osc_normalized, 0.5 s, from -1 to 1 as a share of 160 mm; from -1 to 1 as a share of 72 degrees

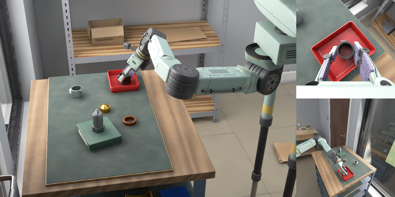R 682 -330 50, 45 -36 -82, -63 -78 0, 44. Camera 908 1345 985, -16 -83 -53, -98 19 0

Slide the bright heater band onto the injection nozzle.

[0.000, 0.000, 0.000, 0.000, 0.000, 0.000, -0.03]
